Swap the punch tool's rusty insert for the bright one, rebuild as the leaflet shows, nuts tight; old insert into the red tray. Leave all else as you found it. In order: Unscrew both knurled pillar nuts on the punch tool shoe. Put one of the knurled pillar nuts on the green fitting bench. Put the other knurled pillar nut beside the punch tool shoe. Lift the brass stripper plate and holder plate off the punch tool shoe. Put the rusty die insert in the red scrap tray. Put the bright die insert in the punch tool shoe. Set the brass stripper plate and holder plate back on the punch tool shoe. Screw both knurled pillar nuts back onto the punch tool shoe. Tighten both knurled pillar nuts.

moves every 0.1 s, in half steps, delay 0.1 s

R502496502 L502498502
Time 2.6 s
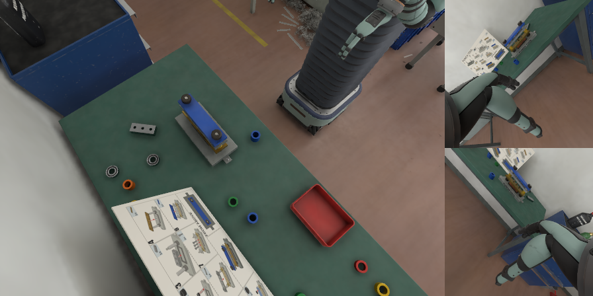C569 R548640454500600500424500435081t513490603i520589604m505590605e592647515 L599642390500600500576500565080t513510603i520411604m505411605e665647430

hold
Li501500500
R502498500 Lm501500500
Li502500500m502500500
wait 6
Ri501500500
Rm501500500
Ri502500500m502500500
hold
hold
hold
hold
hold
B503500500
B510500499
L500498498 B519501498
B529501498
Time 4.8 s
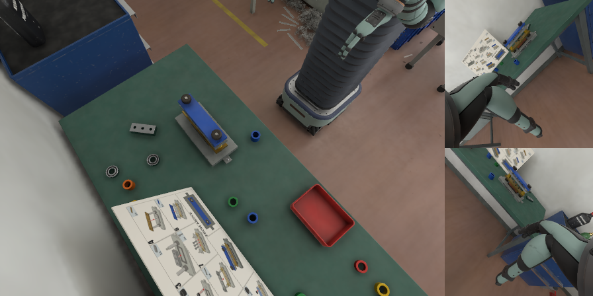C569 R548640453500600500424500435081t513490603i520589604m505590605e590647514 L598641389500600500576500565080t513510603i520411604m505411605e663647428

B538501497
B546501496
R495500497 B553501496
B559501496
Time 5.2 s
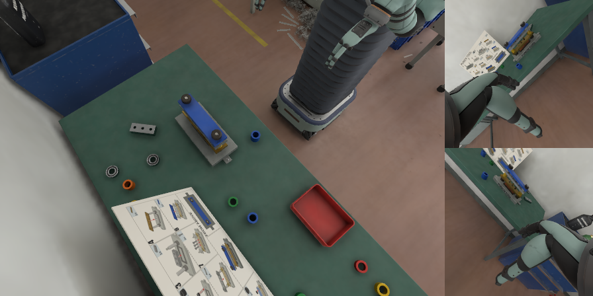C569 R533640441500600500423500436081t513490603i520589604m505590605e574647500 L582641377500600500577500564080t513510603i520411604m505411605e646646413

B562502495
B564502494
B566502495
B566501495
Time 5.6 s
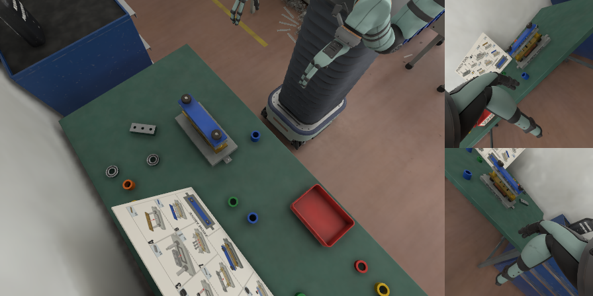C569 R511640425500600500422500437081t513490603i520589604m505590605e553647482 L559642359500600500578500563080t513510603i520411604m505411605e623646394

B564501495
B560502495
B555502495
B550501496
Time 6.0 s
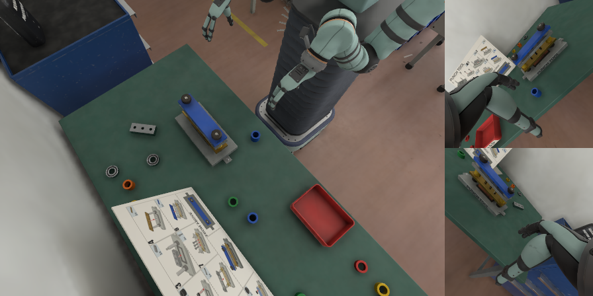C569 R488641408500600500421500439081t513490603i520589604m505590605e533647466 L536642342500600500579500561080t513510603i520411604m505411605e602647377

B543501497
B534501497
B525501498
B515500499
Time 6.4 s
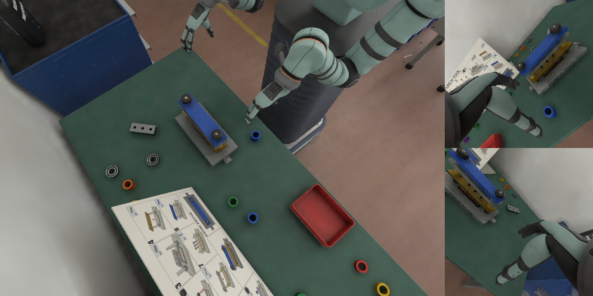C569 R474641398500600500420500439081t513490603i520589604m505590605e521647456 L521642331500600500579499561080t513510603i520411604m505411605e589647367

B506500500
hold
hold
hold
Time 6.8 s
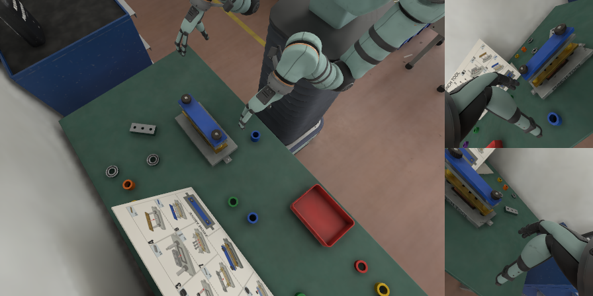C569 R473640397500600500420500439081t513490603i520589604m505590605e520647455 L520641330500600500579500561080t513510603i520411604m505411605e588647367

hold
hold
hold
hold
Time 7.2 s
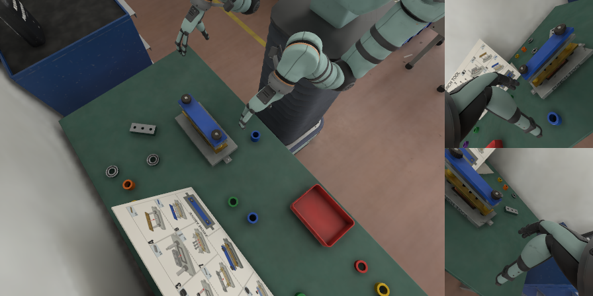C569 R473640397500600500420500439081t513490603i520589604m505590605e519647455 L520642330500600500579500561080t513510603i520411604m505411605e588646366

hold
R500496490t500505501i500492501m500494500e482494503 L496496499500506500500t500495501i500508501m500506500
R498496474500498500500t500511501i500486501m500489500e464488504 L487496494500512500500t500489501i500514501m500511500e499496468
R496496460500496500500t500512501i500487500m500488500e455482499 L476494492500520500500t500488501i500513500m500512500e501492447
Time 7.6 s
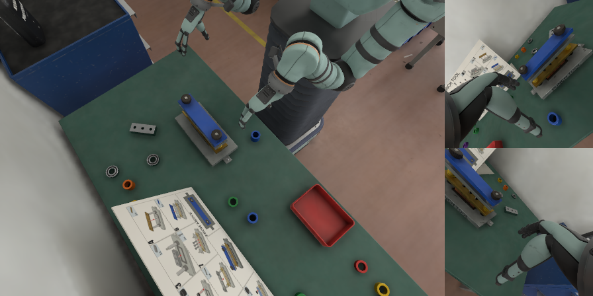C569 R473640395500600500421500439080t513493604i520583605m505586605e515646456 L519641330500600500581500558079t513507604i520417605m505414605e588646363

R494494450500496500500t500512500i500489500m500488500e450476494 L470492489500528502500t500488500i500511500m500512500e501486435
R492492440500496500500t500511500i500495500m500488500e443468489 L465492485500532502500t500489500i500505500m500512500e502480427
R491492435498496500500t500505500i500495500m500495500e448466478 L465492485500534500500t500495500i500505500m500505500e500474423
R493492432498496500500t500505500m500496500e464470465 L464490488500534500500t500495500m500504500e498470423
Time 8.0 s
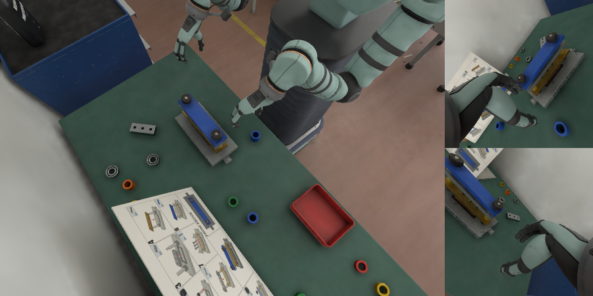C569 R471640383500600501422501437051t513507605i520571605m505571605e504639453 L511640327501600500592500539051t513493605i520429605m505429605e587642348

R493492430498494500500t500511499i500494500m500495499 L464490488500534502500t500489499i500506500m500505499e497466430
R493490430498494500500t500501500i500499500m500498500e471466458 L463490486500536502500t500499500i500501500m500502500
R493490430498494500500t500508499i500495500m500495499e462458464 L463490486500536502500t500492499i500505499m500505499
R491492431t500497500i500501500m500501500e466456463 L462490488502534502500t500503500i500499500m500499500
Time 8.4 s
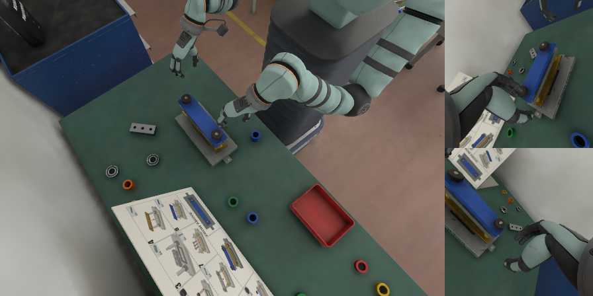C569 R469638367500600501425501434041t513513604i520567605m505567605e497632443 L503639324501600500599499513041t513487604i520433605m505433605e584635336

R491498433498496500500i500502500 L462490488500534502500
R493514442498494500500 L462492488500536502500
R497530456 L466500487500534502500
R500536476 L474526490500526502500i500499500
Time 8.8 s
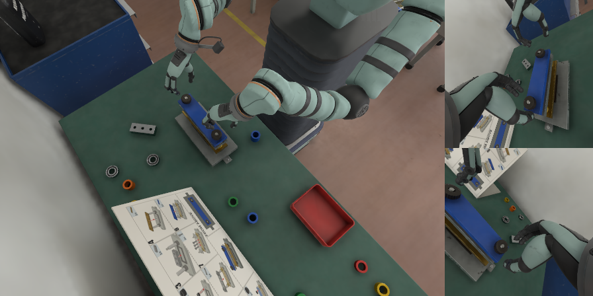C569 R466641353500600501427501432043t513512604i520568605m505568605e495626436 L494638320500600500599500486043t513488604i520433605m505432605e578627331

R501538494 L483550497498516500500
R502534502 L492552501498508500500
R503524504 L500540502
R502512502 L502520502
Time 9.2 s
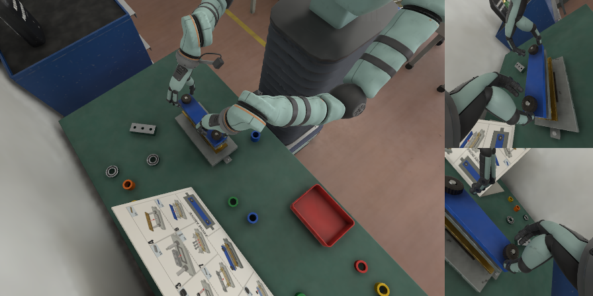C569 R466649351500600500427500432044t513511604i520568605m505568605e496627437 L490649319500600500597500475044t513489604i520432605m505432605e578629333

L502504502
hold
hold
hold
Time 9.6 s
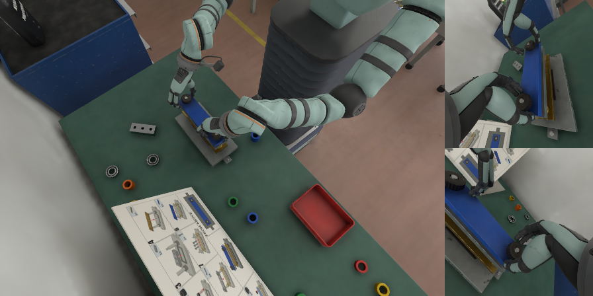C569 R466651351500600500427500431044t513511604i520568605m505568605e496627437 L490651319500600500597500476044t513489604i520432605m505432605e578629333

hold
R503494504 L502494502
L503492504
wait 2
R502494502t500503500i500498500m500498500 L502496502t500498500i500502500m500502500
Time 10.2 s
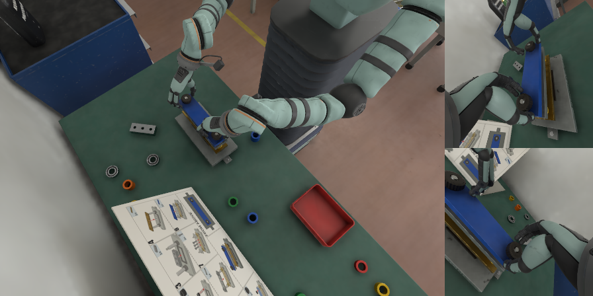C569 R466650351500600500427500431044t513511604i520568605m505568605e496627438 L491650319500600500597500476044t513489604i520432605m505432605e578629333

Rt500505500i500495500m500495500 Lt500495500i500505500m500504500
Rt500505500 L504496501m500504500
Rt500504500i500495500m500496500 Lt500495500i500505500m500504500
Rt500504500i500495500m500496500 Lt500496500i500505500m500504500
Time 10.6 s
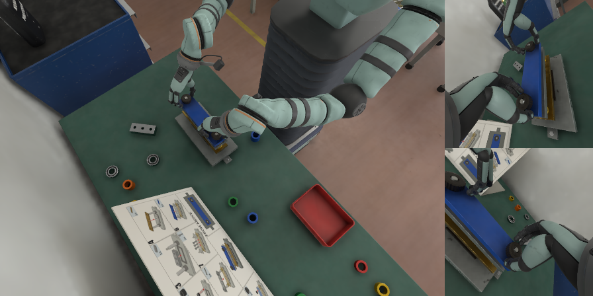C569 R466650351500600500427500431035t513516604i520564605m505563605e496627437 L491650319500600500597500476036t513485604i520437605m505436605e578629333

Rt500504500i500495500m500496500 L500496502t500496500i500505500m500504500
Rt500499500i500495500m500496500 Lt500496500i500505500m500504500
Ri500495500m500496500 Lt500501500i500505500m500504500
Ri500497500m500496500 Li500501500m500504501
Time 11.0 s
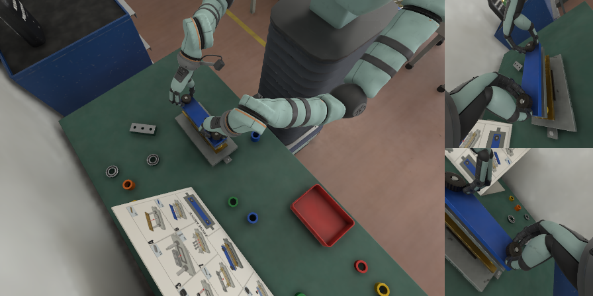C569 R466650351500600500427500431029t513516605i520558606m505559605e496627437 L491650319500600500597500476028t513482605i520442606m505441605e578629333

R502496502500494500500i500500499m500496500 L502498502500494500500m500504501
R503496504500470500500m500498500 L502498502500470500500t500499500i500502500m501500500
R503496504500444500500t501512498i499493498m500496498 L502496502500444500500t501488498i499507499m500504498
R503496504498432500500t502522494i499487497m500491496 L503496504500434500500t501478495i498512497m499509496e512516512
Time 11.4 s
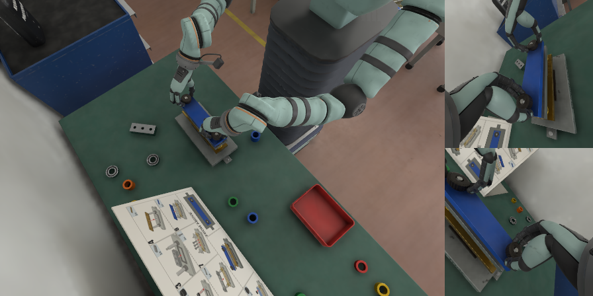C569 R466650351500600500434500424029t513516604i520558605m505556605e494627439 L491650319500600500599500486028t513484605i520442606m505443606e579630334

R502496502498432500500t503529490i498483495m500487494 L503496504500432500500t503474492i498514495m499511495e509508503
R502496502500432500500t502527491 L502496502498430500500t505472490i498515495m499512495e499502504
R502496502500436498500t502524492i497485495m499488495 L502496502498434500500t506472490i498515495e492496503
R502496502500460498500t501520494i498487496m499490496 L503494504500460502500
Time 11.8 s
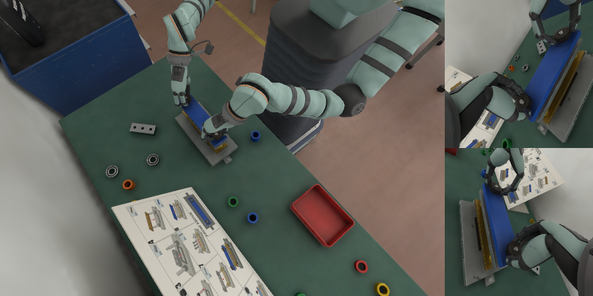C569 R466650351500600500487500401024t513519604i521556605m506555604e487621443 L491650319500600500590500543023t511480604i520444605m505445605e580633336

R502496502500486500500t501519495i498488497m500491497
L500496502t504479493i498512496m501508496
Lt505478493i498513496m501509497
Rt501515497i498491498m500493498 Lt503485496i499509497m500506498
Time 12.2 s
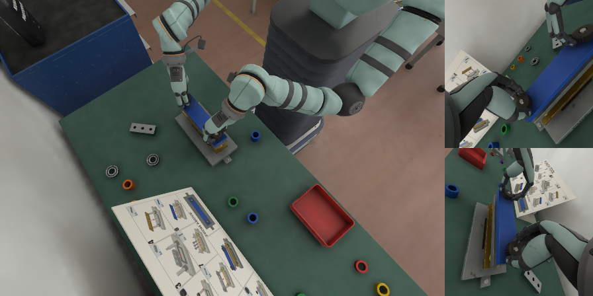C569 R466650351500600500499500400024t513519604i521556605m505555605e486620442 L491650319500600500585500553024t511481604i520444605m505445605e580633337

R502496500t501505499i499497499m500498499 L498496502t501495499i500503499m499502499
R503496495t501500500i500501500m500501500 L494496501t499500500i500499500m499500500
R502496489t500499500i500502500 L489494496t500501500i500498500m499499500
R501496484i500503500m500502500 L484496490i500497500m500497500
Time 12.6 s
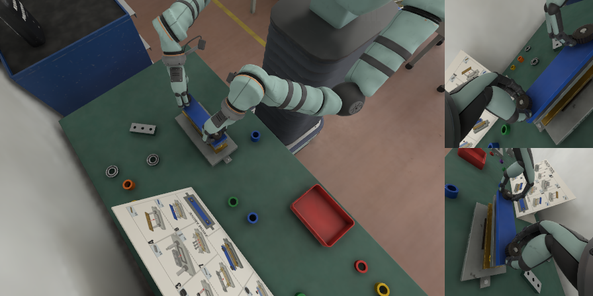C569 R466650350500600500498500400027t513516605i520556605m505555605e486620442 L490650319500600500585500553027t510484604i520444605m504445605e580632337

R502498477t500501499i500503500m500503500 L482498489t502498499i500497500m500496500
R500498476t501501499i500506500m500507500 L482496489t502497499i500494500m500494500
R491498479t501500499i500511500m500512500 L479498495t504497500i500490500m500489501
R485498482t501502500i500512500m500512500 L476498504t505496500i500488500m501488500
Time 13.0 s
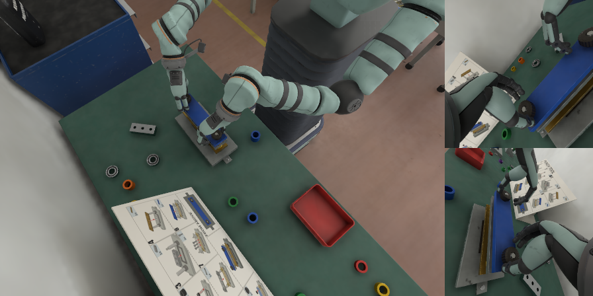C569 R466650347500600500498500400046t513503604i521562606m505561605e487617437 L487650318500600500585500553047t509498604i520438605m504439605e576629336

R484496478t499505500m500509500 L472496503t506492500i500492500m501491500e480480491
R490498473t499507500 L473498494t503490500e483476485
R501498471t500509500 L481498483t500490500e486478488
R514494473t503509500 L492496477500500500500t498492500
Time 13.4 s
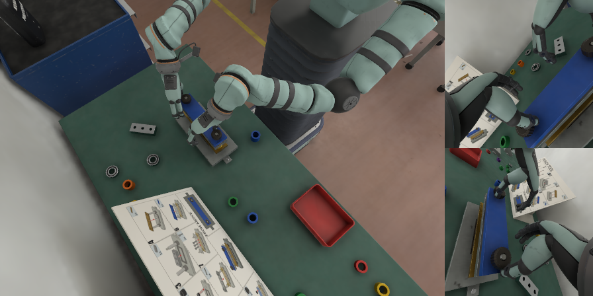C569 R462650343500600500499500400058t510502604i521572605m505572605e487614432 L481650318500600500585500553053t516494604i520428605m505428605e572625334

R523494480t504509500 L502494477t497497500
R529494489t506507501 L509494480t497500500
R531494501t507503501 L517494483t496502500
R530496509t507499501 L522496486t496504500
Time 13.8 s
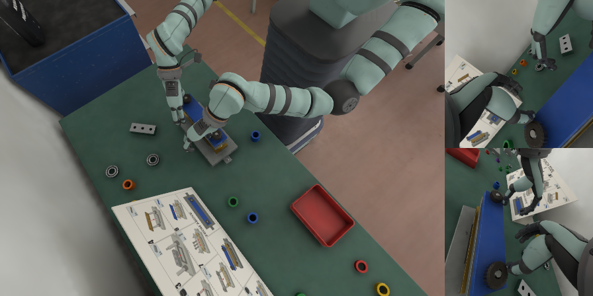C569 R466649339500600500499500400046t509513604i521572605m505572605e488615431 L480649313500600500585500553046t516487604i520428605m505428605e573624332

R523498517t507495501 L525498494t495507500
R514500524t505492500 L529498503t495509500
R505500528t503490500 L525498514t497511500
R495498529t500488500 L518498523t500512500
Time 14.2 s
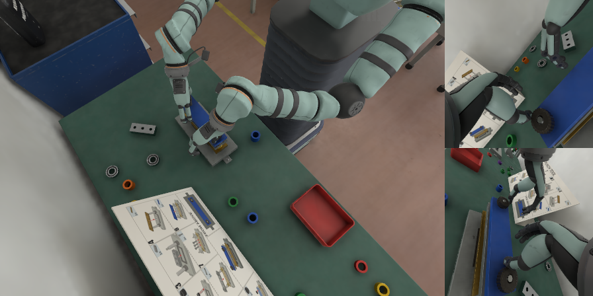C569 R470649341500600500499500400044t518515604i521572605m505572605e488618435 L485649311500600500585500553045t509486604i520428605m505428605e577626332

R484498527t497487500 L507498529t503511500
R475498520t494488500 L497498531t505509500
R471498509t492490499 L486498527t508505501
R471500499 L479498522t509501501
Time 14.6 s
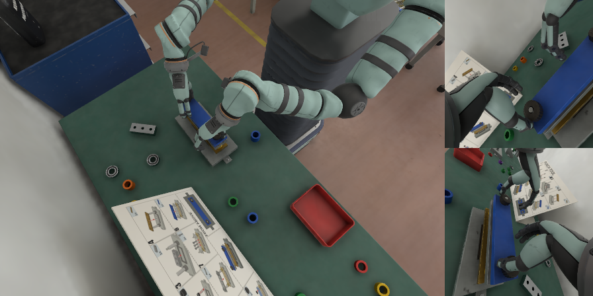C569 R467649345500600500498500400059t523501604i521572605m505572605e487617437 L487649316500600500585500553059t506500603i520428605m505428605e576628334

R478500487t490502500 L473498510t510496501
R486498478t488506500 L473498498t508492501
R497498472t489510500 L478498487t504490501
R510496472t494511500 L487498480t500489501
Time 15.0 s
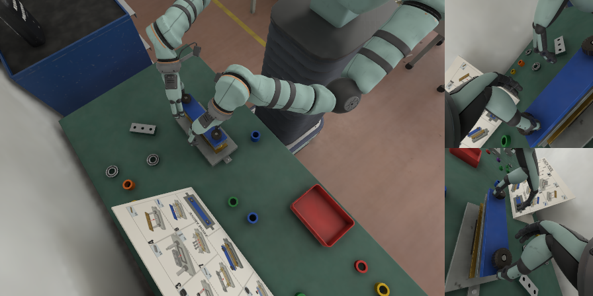C569 R462649343500600500498500400062t510498604i521572605m505572605e487614432 L481649318500600500585500553059t518500604i520428605m505428605e572625334

R521494480t500509500 L498496478t497491500
R527494490t503507501 L509496478t495494500
R529496501t506504501 L517494483t494497500
R528496510t508501501 L524496486t493500500
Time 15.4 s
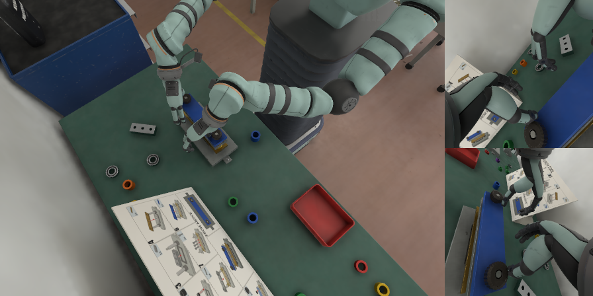C569 R466649339500600500499500400050t504510603i521572605m505572605e488614431 L480649313500600500585500553047t519488605i520428605m505428605e572624332

R523498518t510497501 L527496493t493504499
R518498525t510492501 L529498503t493507499
R507500529t509487501 L525498514t495510500
R493500532t506484501 L518498523t498512500
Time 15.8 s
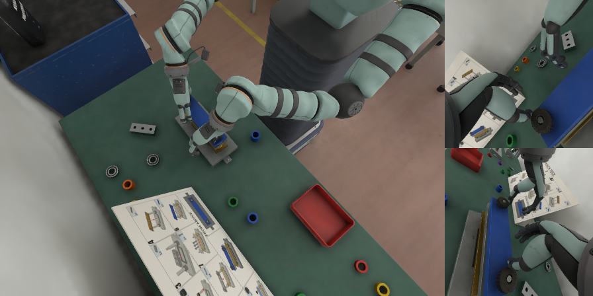C569 R470649341500600500499500400042t514518604i521572605m505572605e488617435 L485649311500600500585500553044t510485604i520428605m505428605e577626332

R482500527t501483500 L507496529t502511500
R473500519t496486500 L497496531t504509500
R471500507t494490499 L486498529t507506500
R473498498t493496500 L479498522t510501501
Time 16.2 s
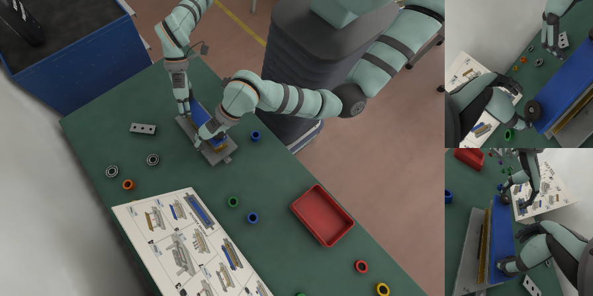C569 R467649345500600500498500400060t523499604i521572605m505572605e487617437 L487649316500600500585500553057t504498603i520428605m505428605e576628334

R480498487t492502500 L473498510t512497501
R485498480t491506501 L472498501t511493501
R494498475t489511501 L476500490t505490501
R507498470t492513500 L482500479t501490500
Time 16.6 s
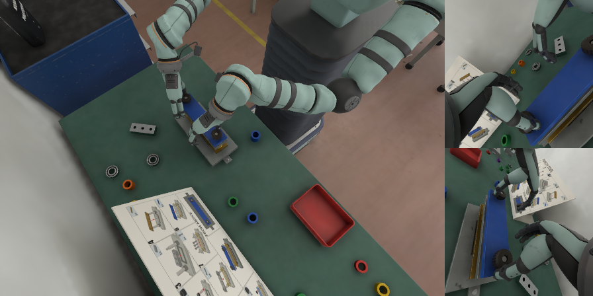C569 R463649343500600500498500400066t513494604i521572605m505572605e487614433 L481649318500600500585500553059t517500604i520428605m505428605e572625335

R520496476t497514500 L498496474t498492500
R528494487t502512500 L510494476t497494500
R532494499t506509501 L518494485t495497500
R530496509t508505501 L525494490t494500500
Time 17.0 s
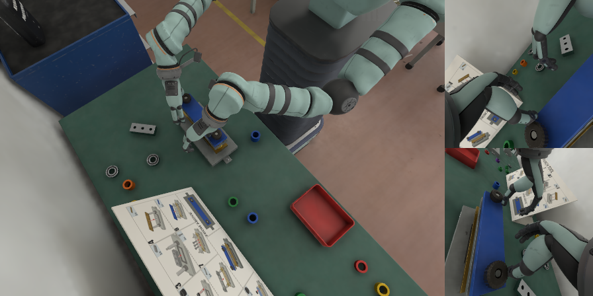C569 R465649339500600500499500400052t504507603i521572605m505572605e488614431 L480649313500600500585500553049t519490604i520428605m505428605e572624333

R523498518t509499501 L528496495t494504500
R514498524t509494501 L527498504t494508500e519510491
R505500528t508490501 L523498515t495511500
R493500530t505486501 L518498523t498513500
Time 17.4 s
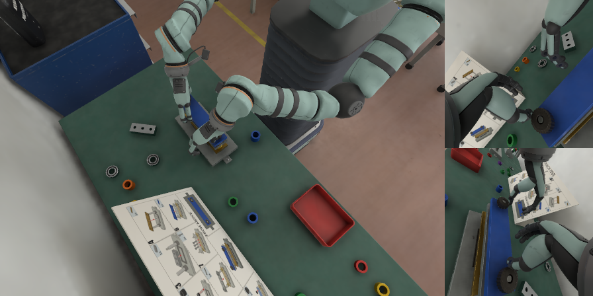C569 R470648341500600500499500400041t514518604i521572605m505572605e488617435 L485649311500600500585500553043t510484604i520428605m505428605e576626331

R482500527t501485501 L509498529t501513500
R475500522t496484500 L497498531t504511500
R471500511t493487500 L486498529t507508501
R469500499t492491500 L478498524t510503501
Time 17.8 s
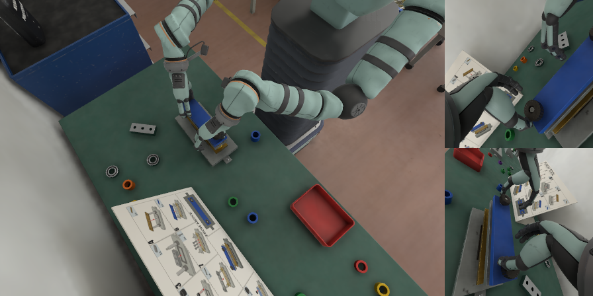C569 R468649345500600500498500400056t525503604i521572605m505572605e487617437 L487649316500600500585500553058t505499603i520428605m505428605e576628333

R476498488t489499500 L472498513t511498501
R485498480t489505500 L472498501t509493501
R496498474t488510500 L480498487t504491501
R510498472t491512500 L486498478t501491500
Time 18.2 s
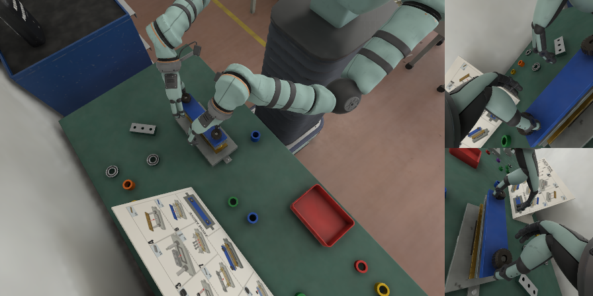C569 R463649343500600500498500400064t513495604i521572605m505572605e487614433 L481649318500600500585500553059t517500604i520428605m505428605e572625334

R522496476t497511500 L498498476t498492500
R528494487t502509500 L508494476t496494500
R530494499t505507501 L519494481t494497500
R528496510t508504501 L524496488t493500500
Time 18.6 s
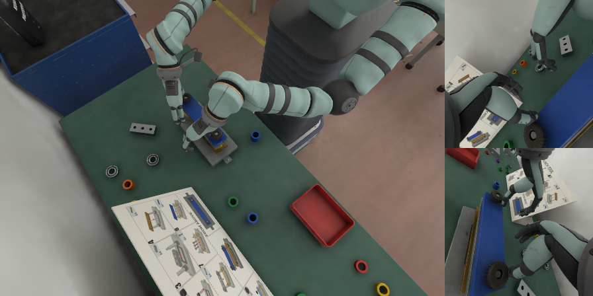C569 R466649339500600500499500400051t503509603i521572605m505572605e488614431 L480649313500600500585500553049t519490604i520428605m505428605e572624332

R523498518t510499501 L528496497t493503500
R516498526t511494502 L529498505t493506500
R505500530t510489502 L527498514t495510500
R493500532t506485501 L520498523t499512500
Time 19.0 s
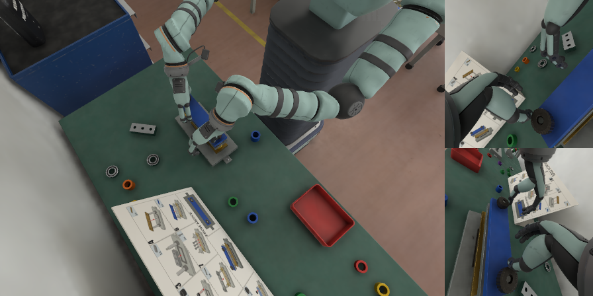C569 R470648341500600500499500400041t514519604i521572605m505572605e488617435 L485649311500600500585500553043t510484604i520428605m505428605e576626331

R482500527t501484500 L507498529t502512500
R475500520t496485500 L497496529t504510500
R480500513t494489499 L493498521t507507500
Rt490494499 Lt509502501
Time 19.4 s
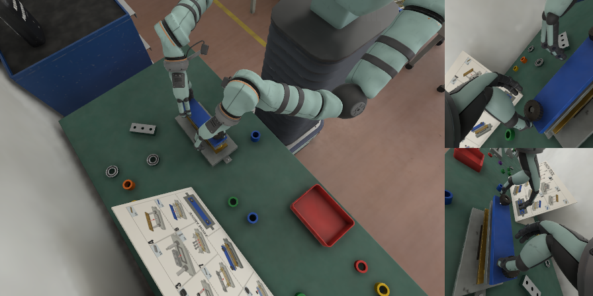C569 R468648345500600500498500400058t523502604i521572605m505572605e487618437 L487648316500600500585500553057t505498603i520428605m505428605e577628333

Rt491499500 L497498507t510499501
Rt491502500 Lt509495501
Rt493505500 Lt508493501
Rt494507500 Lt507491501
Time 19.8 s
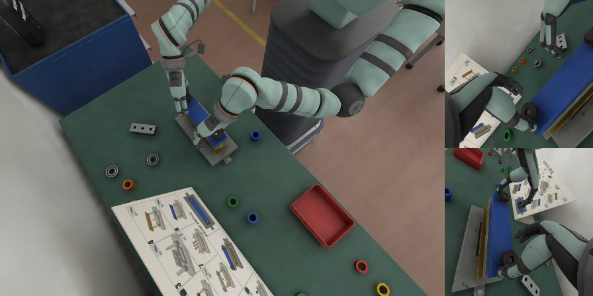C569 R467648346500600500498500400062t514498604i521572605m505572605e486618437 L487648316500600500585500553061t511502604i520428605m505428605e577628333

Rt495508500 Lt506489500
Rt496509500 Lt505488500
Rt496509500 Lt504487500
Rt497510500 Lt503486500
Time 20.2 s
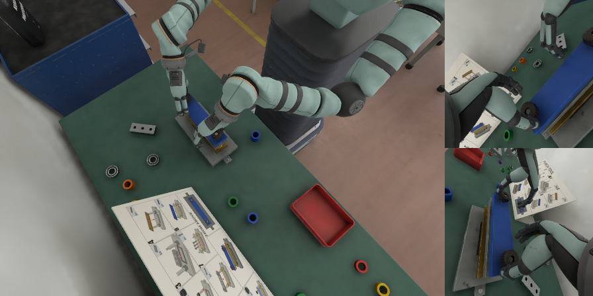C569 R467648346500600500498500400059t511500604i521572605m505572605e486618438 L487648317500600500585500553059t515500604i520428605m505428605e577628333

R499498496t498511500 Lt502485500
Rt499512500 Lt501484500
Rt500513500 Lt500483500
Rt500513500 Lt499481499
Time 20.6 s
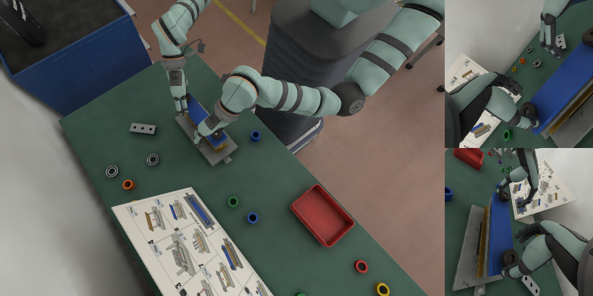C569 R466648346500600500498500400058t510501604i521572605m505572605e486617437 L487648317500600500585500553059t516500604i520428605m505428605e577628333

Rt501514500 Lt499480499
R495498493t501515500 L492498501t499479499
R486496488t502516500 L483500507t499479499
R483496483 L476500504t499478499
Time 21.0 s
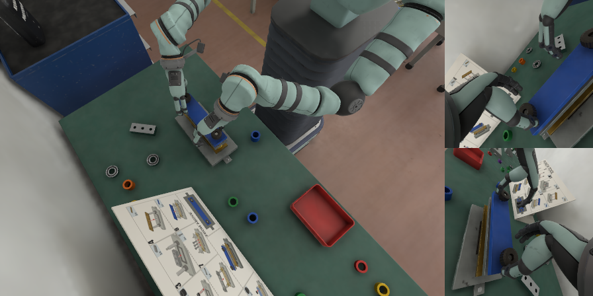C569 R465648346500600500498500400058t510502604i521572605m505572605e486616436 L485648319500600500585500553057t515498604i520428605m505428605e575628334

R488498476t502517500 L475498496t498477498
R499498470t504515500 L479498485t495482498
R510496472t506509500 L489496482t495494499
R519492483t504502500 L499494482t498511501
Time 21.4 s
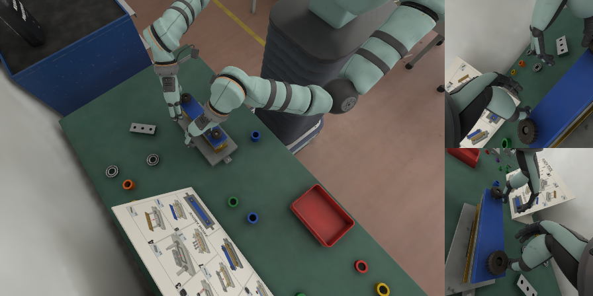C569 R463649340500600500499500400042t512518604i521572605m505572605e487614431 L480649316500600500585500553036t513477603i520428605m505428605e572625334

R523494492t501493500 L503494483t500515502
R524496500t499489500 L510494484t501514501
R523498506 L516496487
R519498515t499491500 L523498492t498509500
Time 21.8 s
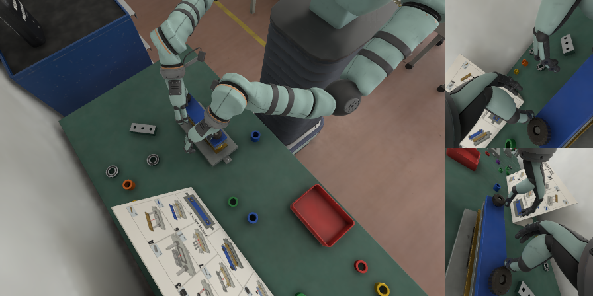C569 R467648339500600500499500400045t513514604i521572605m505572605e488614431 L481648312500600500585500553045t515486604i520428605m505428605e572624332

R516498522t499490500 L528498499t497511500
R507498529t499488500 L526498512t497513500
R495498533t497487500 L522498523t500514500
R484500529t495487500 L511498529t502513499
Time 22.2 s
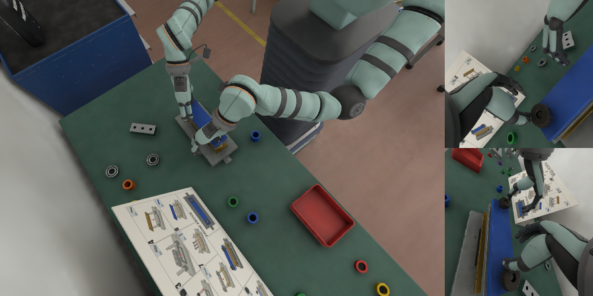C569 R470648343500600500498500400052t518508604i521572605m505572605e487618436 L487648312500600500585500553052t508493604i520428605m505428605e577627332

R475500520t493491499 L499498531t505509499
R471498509t492498500 L488498528e493496505
R473498498t493503500 L481500521t507500501
R482498489t497506500 L480498511t508496501
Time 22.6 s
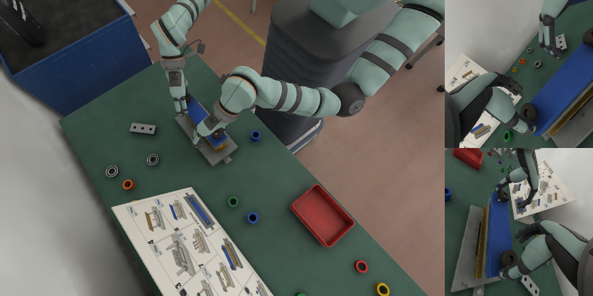C569 R465648345500600500498500400062t510498604i521572605m505572605e486616436 L485648318500600500585500553064t510505603i520428605m505428605e576627333

R489498482t499507500 L478496504t507492501
R496496478t502507501 L479498493t503489501
R504496477t504507501 L483498485t499489500
R515496479t505506501 L492496479t496489500
